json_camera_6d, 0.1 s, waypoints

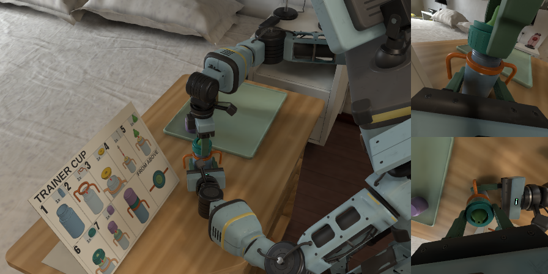R -10 23 1325, -1 76 65, 23 63 -74, 57. L -11 79 1383, -12 -49 87, 99 -8 9, 59. Base. Camera 996, 0 -77 -64
{"right": {"position": [-0.010, 0.023, 1.325], "rotation": [0.973, -0.141, 0.182, 0.230, 0.631, -0.741], "gripper": 0.057}, "left": {"position": [-0.011, 0.079, 1.383], "rotation": [-0.019, -0.871, -0.491, 0.993, -0.075, 0.094], "gripper": 0.059}, "base": [0.000, 0.000, 0.000]}

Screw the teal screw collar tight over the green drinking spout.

{"right": {"position": [-0.009, 0.024, 1.327], "rotation": [0.952, -0.190, 0.240, 0.306, 0.617, -0.725], "gripper": 0.047}, "left": {"position": [-0.011, 0.080, 1.383], "rotation": [-0.011, -0.875, -0.484, 0.994, -0.064, 0.093], "gripper": 0.050}, "base": [0.000, 0.000, 0.000]}
